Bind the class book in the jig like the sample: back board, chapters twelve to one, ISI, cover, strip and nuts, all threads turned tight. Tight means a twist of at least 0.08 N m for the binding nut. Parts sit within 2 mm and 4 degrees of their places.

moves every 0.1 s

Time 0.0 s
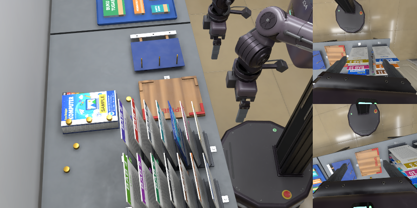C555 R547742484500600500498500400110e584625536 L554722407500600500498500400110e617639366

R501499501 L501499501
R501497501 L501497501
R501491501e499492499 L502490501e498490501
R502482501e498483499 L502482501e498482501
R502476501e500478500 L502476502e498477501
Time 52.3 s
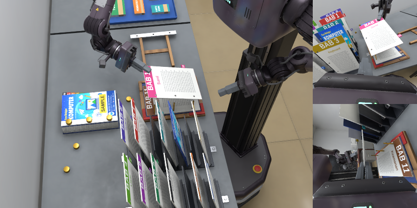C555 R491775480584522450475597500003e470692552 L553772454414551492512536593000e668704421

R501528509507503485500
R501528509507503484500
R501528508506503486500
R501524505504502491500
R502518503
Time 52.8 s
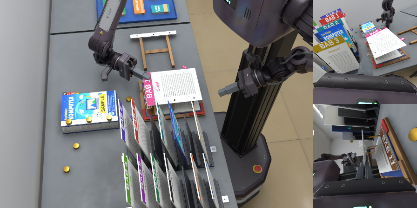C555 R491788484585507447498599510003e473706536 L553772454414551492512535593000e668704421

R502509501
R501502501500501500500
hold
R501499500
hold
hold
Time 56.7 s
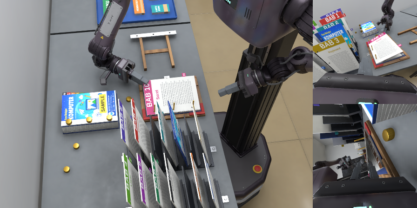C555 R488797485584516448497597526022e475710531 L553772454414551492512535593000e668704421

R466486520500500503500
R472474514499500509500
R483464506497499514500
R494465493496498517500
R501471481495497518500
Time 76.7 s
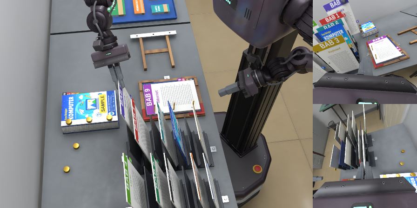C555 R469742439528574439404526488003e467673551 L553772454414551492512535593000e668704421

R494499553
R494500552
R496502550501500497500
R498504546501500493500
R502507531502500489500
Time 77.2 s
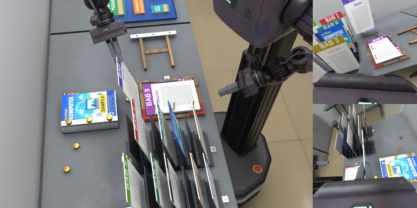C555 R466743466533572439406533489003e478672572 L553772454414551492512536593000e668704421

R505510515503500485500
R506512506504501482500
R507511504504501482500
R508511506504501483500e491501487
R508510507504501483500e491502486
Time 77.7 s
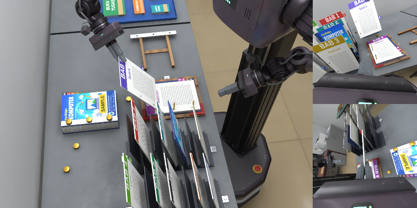C555 R469750471555562443422563493003e475674568 L553772454414551492512535593000e668704421

R508511508504501483500
R510515508504501482500
R511518508503501483500
R514521509504501483500
R517525509504501482500
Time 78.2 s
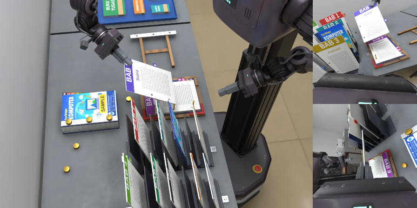C555 R475760475572544446448585500003e471679560 L553772454414551492512535593000e668704421

R519529509504501482500
R521530510503501483500
R521530510503501483500
R520531511504501483500
R520531510504501483500
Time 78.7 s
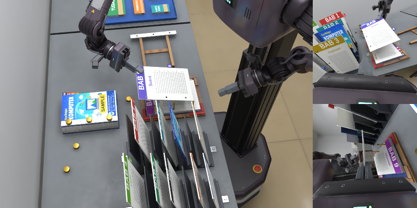C555 R485777481582521447480598507003e470693548 L553772454414551492512536593000e668704421

R519531509504501483500
R518530509503501485500
R512525506502500491500
R506518502501500496500
R502509500
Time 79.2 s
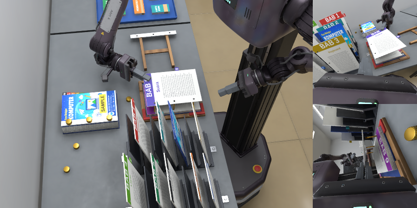C555 R492791484584507447499599511003e474708535 L553772454414551492512535593000e668704421

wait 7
R501499500
hold
hold
R501500500
R501501499500500499500
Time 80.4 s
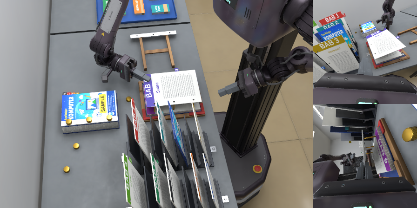C555 R491791484584507447499599511003e474709535 L553772454414551492512535593000e668704421

R502503500
R502505500
R501505500502500500500
R501505499505500501500
R501506499507500501500
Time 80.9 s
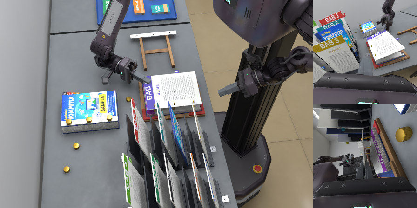C555 R491794483584509447499599515003e475710533 L553772454414551492512535593000e668704421

R501507499508500501500
R501506499507500501500
R501504499506500501500
R501502499
hold
hold
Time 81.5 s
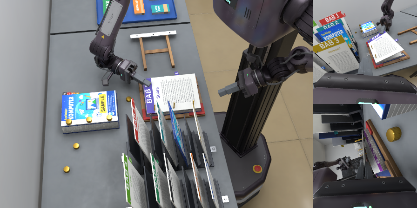C555 R491797483584516449497597526003e475710532 L553772454414551492512535593000e668704421

R501499500500500500519
hold
hold
hold
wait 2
R500499501
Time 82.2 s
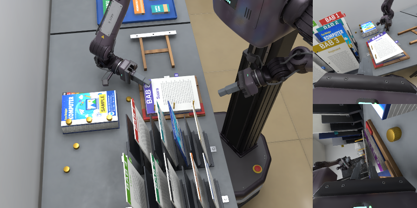C555 R491797483584516448497597526022e475710532 L553772454414551492512535593000e668704421

R494498505
R485496509
R474491516500500501500
R467485520500500503500e493489498
R474475515499500509500
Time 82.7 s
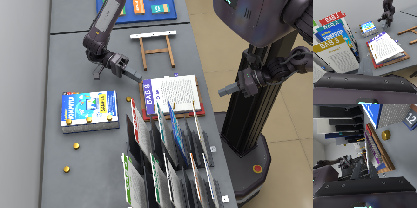C555 R480793489584518448495596526022e473707531 L553772454414551492512535593000e668704421

R490466506497499514500
R508468495495498516500
R522477485495497517500
R528482479494497518500
R528483477494497519500
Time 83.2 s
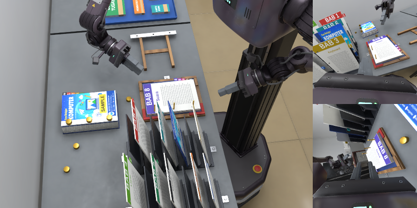C555 R485780485577539449465592517022e471690556 L553772454414551492512536593000e668704421

R527483476494497518500
R527483476494497518500
R528483477494498518500
R528483477494498518500
R528484478494497517500
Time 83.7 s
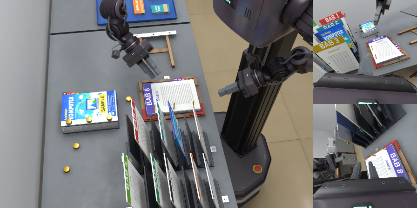C555 R499771472562558447435576506022e477684568 L553772454414551492512536593000e668704421

R527483477494497517500
R527483477494498518500
R527483477494498518500
R527484477494497518500
R527484475494497518500e491503485
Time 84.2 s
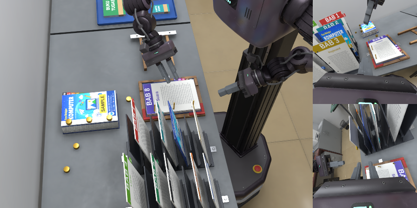C555 R514762459543570443413549494022e476684568 L553772454414551492512535593000e668704421

R526484467495497517500
R525485460496498515500
R520489452496499511500
R515494448498499506500
R511497446
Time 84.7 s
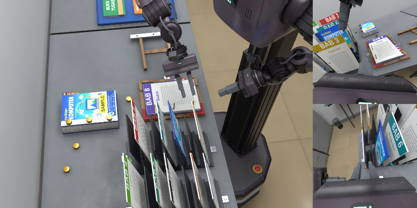C555 R525755439529574439405527488022e468691542 L553772454414551491512536593000e668704422

R510498446499500501500e496507439
R509499447
R508499447
R508499447
R508499447
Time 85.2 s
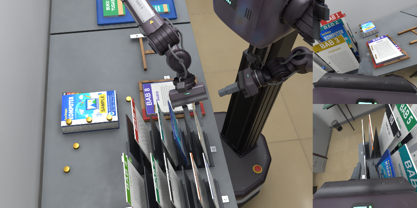C555 R529755405528574439404526488022e469695511 L553772454414551492512535593000e668704421

R508499447
R507501449
R508510460
R509519474
R508522490
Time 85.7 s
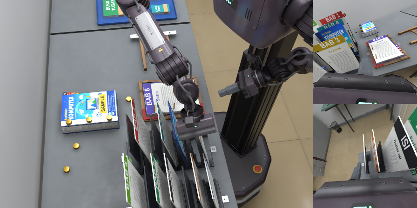C555 R534760380528574439404526488022e480697489 L553772453414551492512535593000e668704422

R505519499
R502511503
hold
hold
R500500501
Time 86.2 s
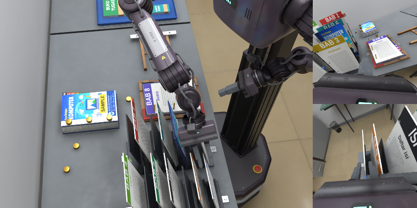C555 R535765380528574439404526488022e481699488 L553772454414551492512535593000e668704422

R500500501500500500478
hold
hold
hold
hold
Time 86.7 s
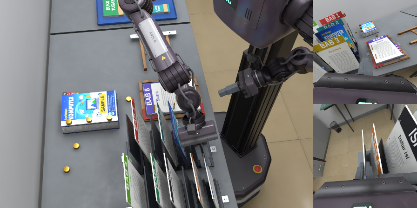C555 R535765380528574439404526488003e481699488 L553772454414551492512535593000e668704421

hold
R500498501
R499493501
R497487501
R496484501
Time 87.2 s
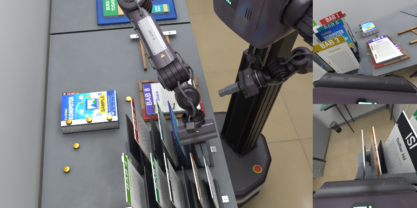C555 R534762380528574439404526488003e481698488 L553772453414551492512535593000e668704421

R496484501
R498489501
hold
hold
hold
R500498502
